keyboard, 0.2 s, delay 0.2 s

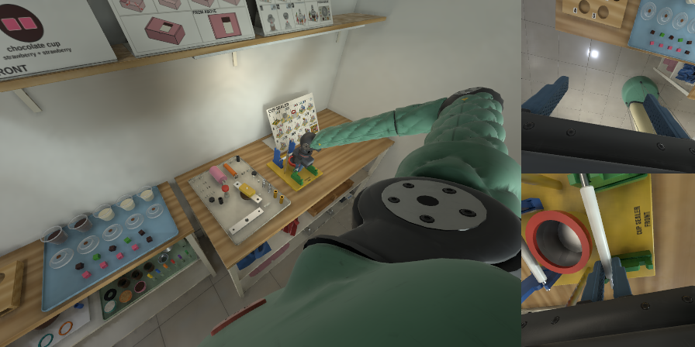R 216 741 727, -8 99 11, 60 14 -79, 13. L -848 236 -18, 0 100 0, 79 0 61, 110. Base. Head -38 47. Camera 830, 0 73 68, 100 0 0

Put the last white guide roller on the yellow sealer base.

R> x13
